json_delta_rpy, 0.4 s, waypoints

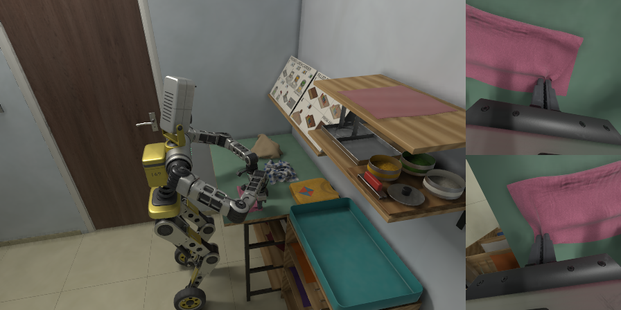R 441 -139 795, 0 1 -100, 1 100 1, 3. L 440 28 795, 1 0 -100, 0 100 0, 3. Base. Camera 158 -1208 1826, 12 84 -53, 98 -17 -5

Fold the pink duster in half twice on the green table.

{"right": {"position": {"x": -6.7, "y": 3.4, "z": 23.5}, "rotation": {"roll": 0.0, "pitch": 0.0, "yaw": 0.5}, "grip": 0.04}, "left": {"position": {"x": -6.2, "y": -1.3, "z": 24.1}, "rotation": {"roll": 0.0, "pitch": 0.9, "yaw": -0.5}, "grip": 0.05}, "base": {"forward": -0.1, "left": -0.1, "turn_left": 0.0}}
